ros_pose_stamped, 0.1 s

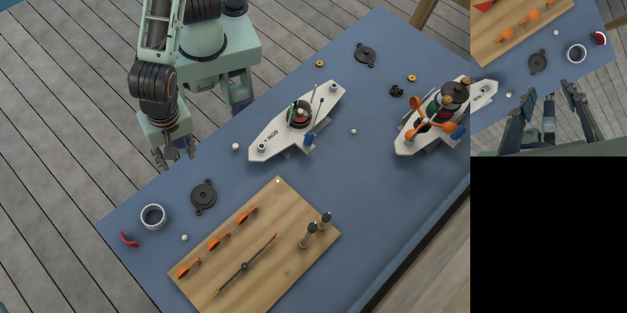R 404 -164 199, -1 1 -100, 16 -99 -2, 54. Base. Camera 852 -168 1004, -45 15 -88, 31 95 0
pose: {position: {x: 0.4035, y: -0.1638, z: 0.1991}, orientation: {x: -0.997, y: -0.081, z: 0.004, w: 0.007}}
gripper: {position: 0.0540}
base: {forward: 0.0000, left: 0.0000, turn_left: 0.000}

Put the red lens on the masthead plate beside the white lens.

pose: {position: {x: 0.4304, y: -0.2104, z: 0.1861}, orientation: {x: -0.993, y: -0.120, z: 0.002, w: 0.001}}
